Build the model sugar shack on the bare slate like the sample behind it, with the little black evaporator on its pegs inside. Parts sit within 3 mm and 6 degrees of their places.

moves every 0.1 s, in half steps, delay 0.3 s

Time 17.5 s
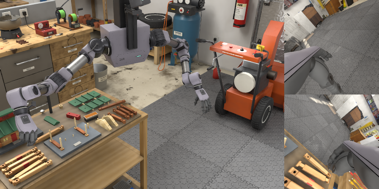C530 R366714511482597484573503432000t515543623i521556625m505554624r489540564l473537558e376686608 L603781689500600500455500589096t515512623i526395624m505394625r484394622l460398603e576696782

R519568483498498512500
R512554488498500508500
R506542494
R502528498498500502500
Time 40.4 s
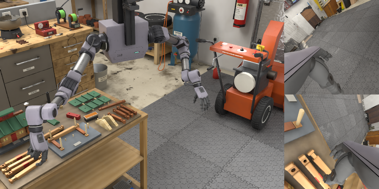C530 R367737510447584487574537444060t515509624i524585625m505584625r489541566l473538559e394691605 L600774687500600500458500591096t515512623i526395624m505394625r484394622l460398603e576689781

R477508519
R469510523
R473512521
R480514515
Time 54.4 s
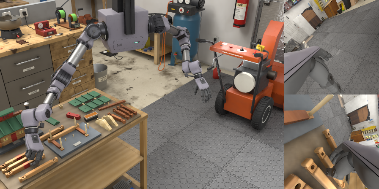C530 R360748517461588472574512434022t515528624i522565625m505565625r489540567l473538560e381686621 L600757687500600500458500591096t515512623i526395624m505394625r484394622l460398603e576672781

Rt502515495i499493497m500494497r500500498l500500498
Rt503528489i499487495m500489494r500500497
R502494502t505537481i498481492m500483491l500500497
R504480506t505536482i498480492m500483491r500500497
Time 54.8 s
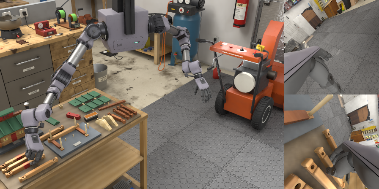C530 R360748517461588472574512434016t515531625i522562626m505561626r489540567l473538560e381686621 L600757687500600500458500591096t515512623i526395624m505394625r484394622l460398603e576672781

R513466518t505536481i498479491m500481490r500500497l500500498
R525456537498502498500t505535482l500500498
R540448553r500500497l500500498
R552442560498502498500
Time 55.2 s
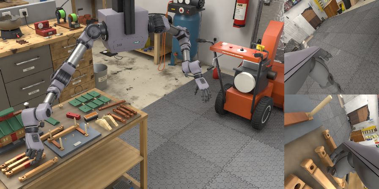C530 R361746517461588472574512434012t515534624i522562625m505561625r489540563l473538557e379687622 L600757687500600500458500591096t515512623i526395624m505394625r484394622l460398603e576672781

R562440558496502498500r500501497l500501498
R568440558
R574444558498500496500
R576450556498500496500r500501498l500501498
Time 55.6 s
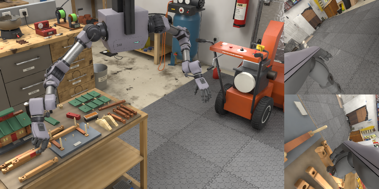C530 R368736527461587471573511432012t514534624i522561625m505560625r489540560l473538555e365686636 L600757687500600500458500591096t515512623i526395624m505394625r484394622l460398603e576672780

R580456556498500496500
R584464557498502496500
R582480555500502496500r500501499l500501499
R580494556500500496500
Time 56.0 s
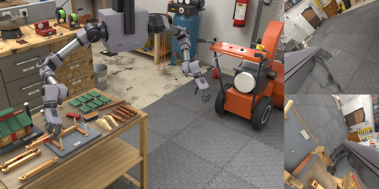C530 R382725538461587470573508432012t514534624i522561625m505560625r488541558l473539553e353675644 L600757687500600500458500591096t515512623i526395624m505394625r484394622l460398603e576672781

R570506552500498496500
R555516544
R539522535
R525524523500500498500
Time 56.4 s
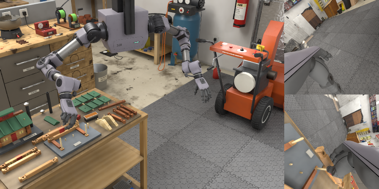C530 R399719550463588469572506431012t514534624i522561625m505560625r488542556l472540551e354680648 L600757687500600500458500591096t515512623i526395624m505394625r484394622l460398603e576672781

R510520512
R502512504
hold
hold
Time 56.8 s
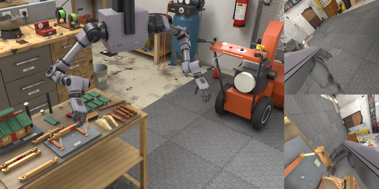C530 R411723559465588468573504432012t514534624i522561625m505560625r488543556l472540551e363694655 L601757687500600500458500591096t515512623i526395624m505394625r484394622l460398603e576672781

R500502500498496500500
R500504500496494500500
R500506502496492502500
R500504502496494502500
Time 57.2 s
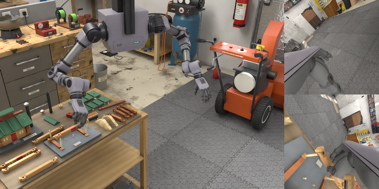C530 R411725560465588468573504432012t514534624i522561625m505560625r488543556l472540551e364696656 L600757687500600500458500591096t515512623i526395624m505394625r484394622l460398603e576672781

R500506500
R500508500
R500508500
R500506500
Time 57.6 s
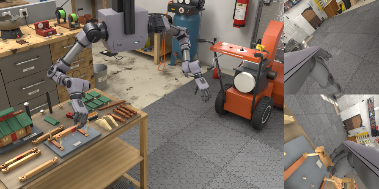C530 R411726560466587464576503435012t514534624i522561625m505560625r488543556l472540551e362695657 L600757687500600500458500591096t515512623i526395624m505394625r484394622l460398603e576672781

R500506500500498500500
R500508500t506536481
R500506500
R500504500
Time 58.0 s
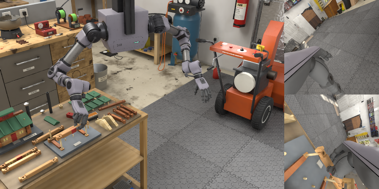C530 R411727560466587464576503435012t514534624i522561625m505560625r488543556l472540551e363696658 L600757687500600500458500591096t515512623i526395624m505394625r484394622l460398603e576672781

R500502500
hold
hold
R500514500t506533484i498481492m500483491
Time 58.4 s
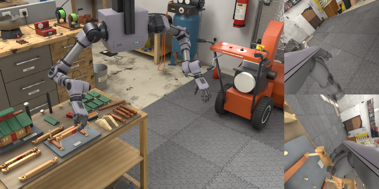C530 R411728560467587464577503436011t515534624i522561625m505561625r488543556l472540551e364696658 L600757687500600500458500591096t515512623i526395624m505394625r484394622l460398603e576672781

R500530500t505529487i499483494m500485493
R500538500498500498500t505526489i499484494m500486493
R500540500t504523491i499485495m500487494
R498542502t504522492i499486495m500488495
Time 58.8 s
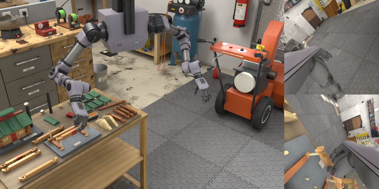C530 R411730560467587464577503436012t515534624i522561625m505560625r488543556l472540551e365697659 L600757687500600500458500591096t515512623i526395624m505394625r484394622l460398603e576672781

R500540502t503521492i499487495m500489495
R500532504t503520493i499488496m500490496
R500524504
R498518502
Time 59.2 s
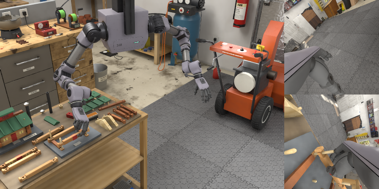C530 R411739560467587463577501436012t515533624i522561625m505560625r488543556l472540551e369702663 L600757687500600500458500591096t515512623i526395624m505394625r484394622l460398603e576672781

R498514502t502516495i499491497m500492497
Rt501505499i500497499m500497499
Rt500499500i500501500m500500499
Rm500501500
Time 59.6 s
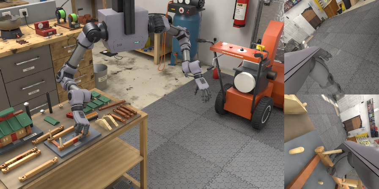C530 R411744560467587463577501436013t515533624i522561625m505560625r488543556l472540551e373705665 L600757686500600500458500591096t515512623i526395624m505394625r484394622l460398603e576672781

Rt500499500i500501500
Rm500501500
Rt500497500i500502500m500502500
R500500502t500496500i500504500m500504500
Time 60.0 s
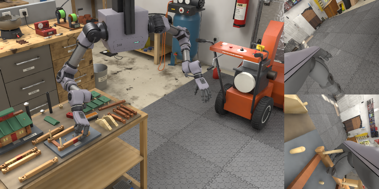C530 R411744560467587463577501436016t515532624i522563626m505562625r488543556l472540551e373705665 L600757686500600500458500591096t515512623i526395624m505394625r484394622l460398603e576672781

hold
Rr500500501l500500501
R500496500i500499500r500499505l500499504
R500482500i500499500r500497506l501498506
R500464500r500497507l501498506
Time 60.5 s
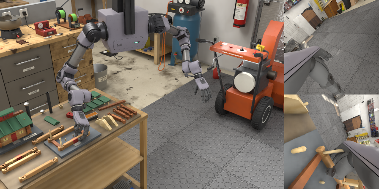C530 R411745560467587463577501436023t515528624i522567626m505566625r488543556l472540551e373706665 L600757687500600500458500591096t515512623i526395624m505394625r484394622l460398603e576672781

R500448498r500499505
R500438498r500500504l500499502
R500436500l500500501
R500434500l500500501
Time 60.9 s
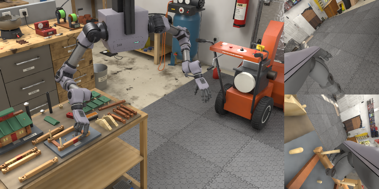C530 R411742561467587463577501436024t515528624i522566626m505567626r489541561l473539556e371704664 L600757687500600500458500591096t515512623i526395624m505394625r484394622l460398603e576672781

R500434500
R500436498
R500444500
R498458500
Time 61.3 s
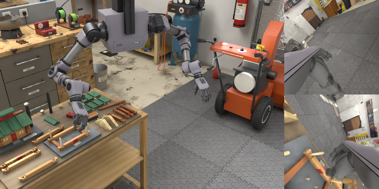C530 R411729560467587463577501436024t515528624i522566626m505567626r489540566l473538559e362695659 L600757687500600500458500591096t515512623i526395624m505394625r484394622l460398603e576672781

R500478500
R500492500
hold
hold
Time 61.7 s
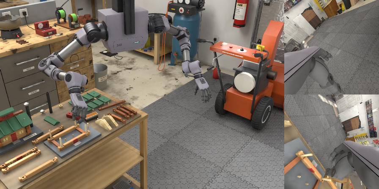C530 R411716560467587463577501436024t515528624i522566626m505567626r489540566l473538559e352680652 L600757687500600500458500591096t515512623i526395624m505394625r484394622l460398603e576672781

hold
R500502500e512516508 L500494500e500494500
Re520524513 L500484500e500484500
Re522520515 L502474502e506470500
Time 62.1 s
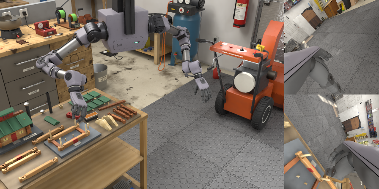C530 R411715560467587463577501436024t515528624i522566626m505567626r489540566l473538559e351677651 L600757687500600500458500591096t515512623i526395624m505394625r484394622l460398603e576672781

Re533522523 L500470502e496472500
Re533516523 L500468502e490474502
R500502500e525510517 L500476500e496478500
Re514504510 L500482500e500482500
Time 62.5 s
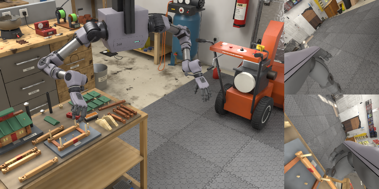C530 R411715560467587463577501436024t515528624i522566626m505567626r489540566l473538559e353680653 L600754687500600500458500591096t515512623i526395624m505394625r484394622l460398603e577668780

hold
hold
hold
hold
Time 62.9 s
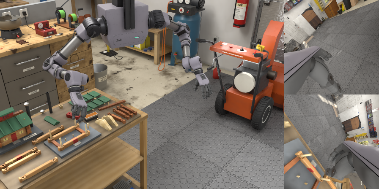C530 R411715560467587463577501436024t515528624i522566626m505567626r489540566l473538559e359682657 L600748687500600500458500591096t515512623i526395624m505394625r484394622l460398603e576663781

R500498500
B499500500
B494500505
B483499513
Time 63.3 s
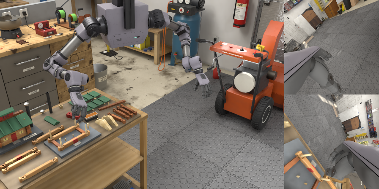C530 R411715560467587463577501436024t515528624i522566626m505567626r489540566l473538559e359682657 L600748687500600500458500591096t515512623i526395624m505394625r484394622l460398603e576663781

B471497522
B460496529
B451495536
B443493543
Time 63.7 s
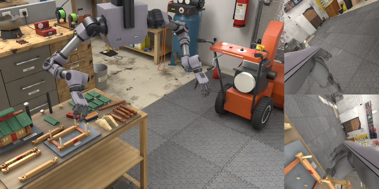C530 R412714561468587462578501437024t515528624i522566626m505567626r489540566l473538559e358682657 L600748691500600500457500590096t515512623i526395624m505394625r484394622l460398603e574663785

B437492548
B434492549
B435492549
B436492549
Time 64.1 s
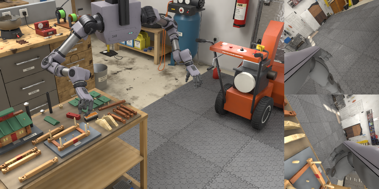C530 R418715576473587459585501447024t515528624i522566626m505567626r489540566l473538559e354682663 L588748727500600500446500584096t515512623i526395624m505394625r484394622l460398603e555663812

B441493545
B447494540
B456496533
B466497526
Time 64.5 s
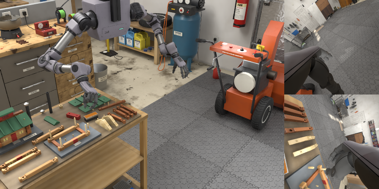C530 R422715594479587455592502460024t515528624i522566626m505567626r489540566l473538559e346682671 L569748768500600500434500575096t515512623i526395624m505394625r484394622l460398603e523663847

B477498517
B490499508
hold
hold
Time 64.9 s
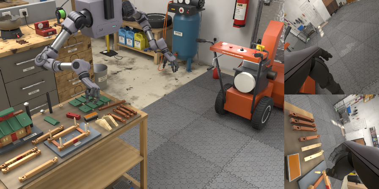C530 R423715604483587454595502468024t515528624i522566626m505567626r489540566l473538559e340682675 L555748791500600500428500570096t515512623i526395624m505394625r484394622l460398603e498663869

hold
hold
hold
hold
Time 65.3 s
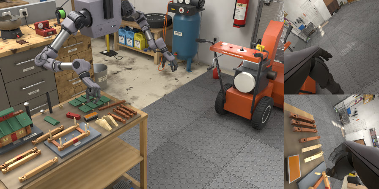C530 R424715605484587453595501469024t515528624i522566626m505567626r489540566l473538559e340682675 L553748793500600500427500569096t515512623i526395624m505394625r484394622l460398603e495663872

R500500500502506498500t500499500i500501500
R498506504506514498500t500496500i500504500m500504500
R496520510510524496500t500492500i501507500m500507500
R495536516512530494500t500492500i501508500m500508500
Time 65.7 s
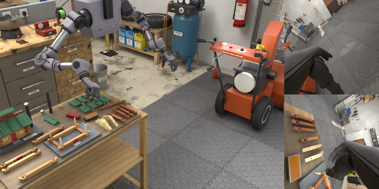C530 R424715606483587453595501469024t515528624i522566626m505567626r489540566l473538559e340682675 L553748794500600500427500569096t515512623i526395624m505394625r484394622l460398603e495663872

R489552522512534494500
R487562526512534494500
R487566526512534492500
R487562524510534492500
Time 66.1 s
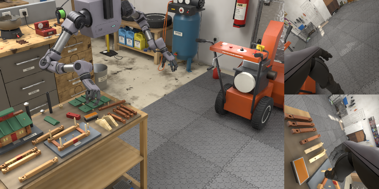C530 R423719608480590462589501455037t515521624i523573626m505573626r489540566l473538559e344689680 L553748794500600500427500569096t515512623i526395624m505394625r484394622l460398603e495663872

R489552518510534490500
R492540514508530490500
R496530506506524494500
R500520502504516496500
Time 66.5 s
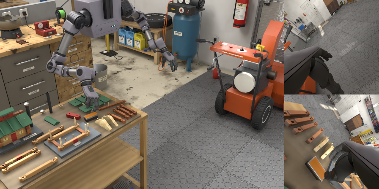C530 R420732614477594475575500434042t515519624i523576626m505575626r489540566l473538559e351699692 L553748794500600500427500569096t515512623i526395624m505394625r484394622l460398603e495663872

R502512500
R500506498
R498502498500500500500
R500500500
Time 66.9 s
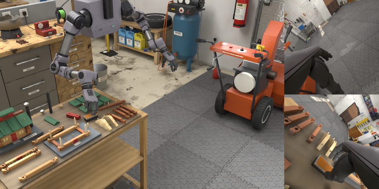C530 R419740616479597484561500421042t515519624i523576626m505575626r489540566l473538559e355702698 L553748794500600500427500569096t515512623i526395624m505394625r484394622l460398603e495663872

hold
hold
R498514500
R498526500
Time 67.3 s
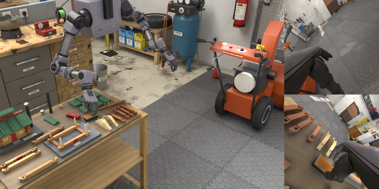C530 R419740616479597484561500421042t515519624i523576626m505575626r489540566l473538559e355703698 L552748794500600500427500569096t515512623i526395624m505394625r484394622l460398603e495663872

R498528500
R500520500
hold
R500504500
